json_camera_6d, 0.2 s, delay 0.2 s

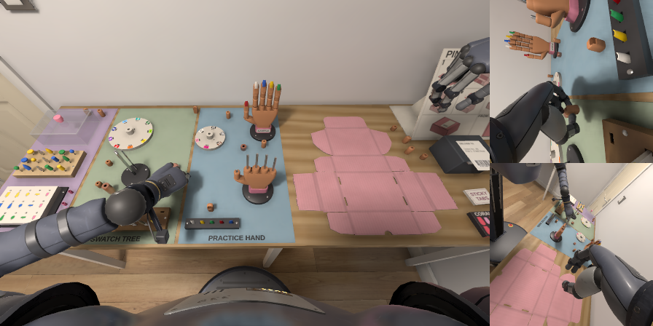R 409 -117 400, 0 56 83, -100 -7 5, 23, tips 15 28 125, 24 65 126, 6 66 126, -9 40 66, -21 39 59. L -223 63 635, -36 8 93, -78 52 -35, 5, tips 18 -32 106, 18 -61 108, 6 -44 67, -10 -42 60, -22 -41 54. Base. Head 0 56. Camera 590, 0 -56 -83
{"right": {"position": [0.409, -0.117, 0.400], "rotation": [-0.082, 0.828, -0.555, -0.997, -0.068, 0.046], "gripper": 0.023, "thumb": [0.015, 0.028, 0.125], "index": [0.024, 0.065, 0.126], "middle": [0.006, 0.066, 0.126], "ring": [-0.009, 0.040, 0.066], "little": [-0.021, 0.039, 0.059]}, "left": {"position": [-0.223, 0.063, 0.635], "rotation": [0.512, 0.850, 0.125, -0.780, 0.521, -0.347], "gripper": 0.005, "thumb": [0.018, -0.032, 0.106], "index": [0.018, -0.061, 0.108], "middle": [0.006, -0.044, 0.067], "ring": [-0.010, -0.042, 0.060], "little": [-0.022, -0.041, 0.054]}, "base": [0.000, 0.000, 0.000], "head": [-0.002, 0.978]}

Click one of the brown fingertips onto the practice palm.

{"right": {"position": [0.409, -0.117, 0.400], "rotation": [-0.082, 0.828, -0.555, -0.997, -0.068, 0.046], "gripper": 0.024, "thumb": [0.015, 0.029, 0.125], "index": [0.024, 0.065, 0.126], "middle": [0.006, 0.066, 0.126], "ring": [-0.009, 0.040, 0.066], "little": [-0.021, 0.039, 0.059]}, "left": {"position": [-0.199, 0.029, 0.582], "rotation": [0.337, 0.939, 0.062, -0.911, 0.342, -0.229], "gripper": 0.001, "thumb": [0.018, -0.035, 0.105], "index": [0.019, -0.058, 0.107], "middle": [0.006, -0.044, 0.067], "ring": [-0.010, -0.041, 0.060], "little": [-0.021, -0.041, 0.054]}, "base": [0.000, 0.000, 0.000], "head": [-0.002, 0.978]}
